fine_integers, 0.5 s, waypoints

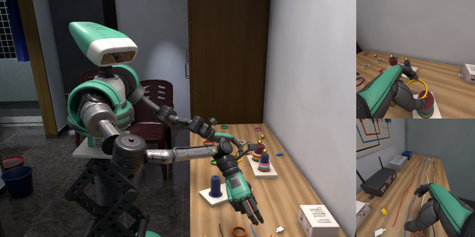R 592 -422 141, 49 -4 -87, -8 -100 0, 79, tips 15 0 125, 24 94 126, 6 94 125, -10 40 66, -21 39 60. L 572 -67 158, 39 -42 -82, -80 -60 -7, 58, tips 16 -11 125, 24 -81 125, 6 -87 126, -10 -41 60, -21 -40 55. Base. Camera 395 -1210 742, -5 94 -33, 100 4 -4
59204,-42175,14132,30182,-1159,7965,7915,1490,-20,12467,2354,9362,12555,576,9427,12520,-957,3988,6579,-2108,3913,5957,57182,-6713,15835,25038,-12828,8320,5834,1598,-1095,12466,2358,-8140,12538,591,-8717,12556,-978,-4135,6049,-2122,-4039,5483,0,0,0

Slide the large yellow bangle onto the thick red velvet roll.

59142,-42016,14249,30158,-1150,7971,7919,1502,-24,12464,2350,9379,12553,578,9493,12526,-961,3980,6569,-2085,3909,5962,57066,-6530,15838,25017,-12782,8275,4333,1523,-1508,12445,2359,-8174,12538,687,-8195,12445,-1038,-4197,5797,-2070,-4074,5299,-2,-3254,6
